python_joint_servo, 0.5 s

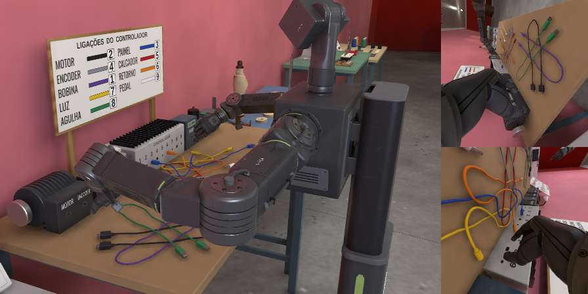R joints 53 69 -61 73 132 -48 -129, 591 -415 79, 72 0 -70, 2 100 1, 16, tips 12 19 105, 13 59 106, 5 36 62, -8 34 55, -18 33 50. L joints 129 95 -128 109 -55 58 77, 450 369 168, 57 -5 -82, 8 100 0, 17, tips 13 -18 105, 13 -60 106, 6 -36 62, -8 -33 56, -18 -33 50. Torso joints 710. Base. Camera -175 1148 652, 37 -87 -33, -92 -40 2
right.servo_j([0.926, 1.208, -1.057, 1.267, 2.312, -0.838, -2.252])
right.gripper.move(0.016)
right.move_thumb(0.012, 0.019, 0.105)
right.move_index(0.013, 0.059, 0.106)
right.move_middle(0.005, 0.036, 0.062)
right.move_ring(-0.008, 0.034, 0.055)
right.move_little(-0.018, 0.033, 0.050)
left.servo_j([2.256, 1.663, -2.238, 1.897, -0.968, 1.009, 1.345])
left.gripper.move(0.017)
left.move_thumb(0.013, -0.018, 0.105)
left.move_index(0.013, -0.060, 0.106)
left.move_middle(0.006, -0.036, 0.062)
left.move_ring(-0.008, -0.033, 0.056)
left.move_little(-0.018, -0.033, 0.050)
torso.move(0.710)
base.move(0.000, 0.000, 0.000)

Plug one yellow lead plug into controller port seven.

right.servo_j([0.911, 1.124, -1.025, 1.064, 2.344, -0.917, -2.365])
right.move_thumb(0.013, 0.019, 0.105)
right.move_index(0.012, 0.059, 0.106)
right.move_ring(-0.008, 0.034, 0.056)
left.servo_j([2.256, 1.664, -2.237, 1.898, -0.970, 1.010, 1.346])
left.gripper.move(0.018)
left.move_middle(0.006, -0.037, 0.061)
